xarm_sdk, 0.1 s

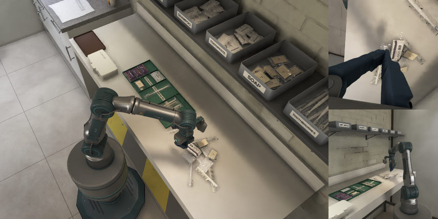R 412 -315 115, 1 2 -100, 100 6 1, 0. Base. Camera -61 -843 1422, 32 49 -81, 84 -55 0
arm.set_servo_cartesian([412.4, -315.0, 115.4, 179.4, -0.9, 93.4])
arm.set_gripper_position(0)
base.move(0.0, 0.0, 0.0)

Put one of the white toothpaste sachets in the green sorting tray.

arm.set_servo_cartesian([404.7, -342.8, 116.8, 179.7, -0.2, 93.5])
arm.set_gripper_position(3)
